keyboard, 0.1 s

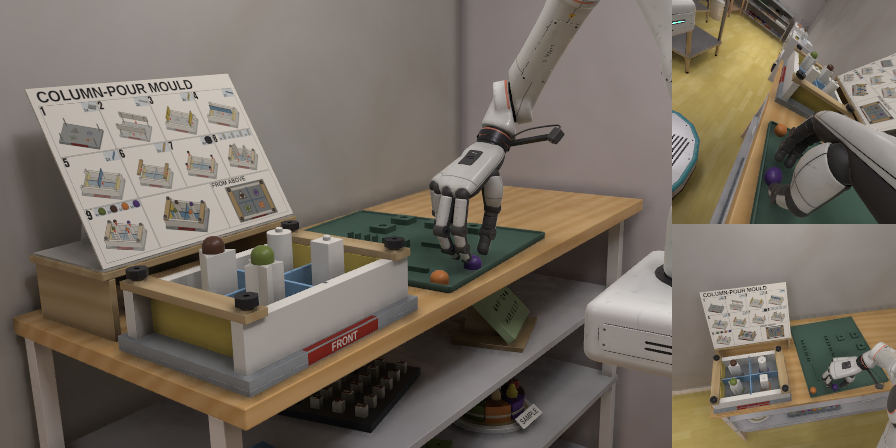R 238 380 1358, 0 100 0, -80 0 -60, 36, tips 21 38 177, 34 95 178, 9 96 178, -14 57 94, -30 55 85. Base. Camera 426, -1 23 97, 100 4 0

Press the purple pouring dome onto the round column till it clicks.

> f4
